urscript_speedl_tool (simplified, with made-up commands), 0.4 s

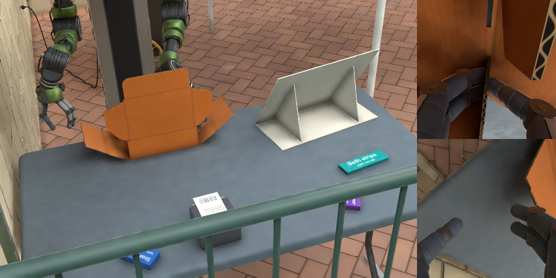R -570 1028 1620, 21 95 -23, 95 -25 -20, 56, tips 0 -37 146, 12 36 147, -12 36 147. L -110 1104 1660, 3 96 -28, 96 5 27, 0, tips 0 7 143, 12 -6 146, -12 -6 145. Base. Camera 1876, -3 57 82, 100 5 0

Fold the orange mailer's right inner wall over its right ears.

right: speedl(in_tool([0.019, -0.025, 0.098, 0.01, 0.00, 0.00]), a=5)
right: rq_move(140)
right: set_thumb([0.000, 0.000, 0.000])
right: set_index([0.000, 0.000, 0.000])
right: set_middle([0.000, 0.000, 0.000])
left: speedl(in_tool([0.000, 0.000, 0.000, 0.00, 0.00, 0.00]), a=5)
left: rq_move(255)
left: set_thumb([0.000, 0.000, 0.000])
left: set_index([0.000, 0.000, 0.000])
left: set_middle([0.000, 0.000, 0.000])
set_base([0.000, 0.000, 0.000])
